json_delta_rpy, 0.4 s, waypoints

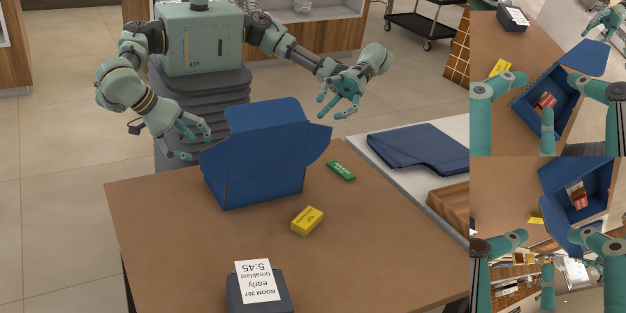R 649 -214 238, 10 67 -73, -51 67 54, 55, tips 0 -35 146, 31 18 147, -30 18 147. L 615 171 252, 36 -85 -38, -27 -48 83, 55, tips 0 36 146, 31 -18 146, -31 -18 146. Base. Camera 1517 -486 815, -76 33 -56, 37 93 4

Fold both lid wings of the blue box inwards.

{"right": {"position": {"x": -0.1, "y": -0.2, "z": 0.0}, "thumb": {"thumb_x": 0.0, "thumb_y": 0.5, "thumb_z": 0.1}, "index": {"index_x": -0.2, "index_y": 0.5, "index_z": 0.1}, "middle": {"middle_x": -0.3, "middle_y": 0.3, "middle_z": 0.1}}, "left": {"position": {"x": 19.7, "y": 22.1, "z": -2.2}, "rotation": {"roll": 10.2, "pitch": 25.3, "yaw": 12.0}, "thumb": {"thumb_x": 0.0, "thumb_y": 0.0, "thumb_z": 0.1}, "index": {"index_x": 0.5, "index_y": -0.4, "index_z": 0.0}, "middle": {"middle_x": -0.8, "middle_y": 0.0, "middle_z": 0.3}}, "base": {"forward": 0.0, "left": -0.1, "turn_left": 0.0}}
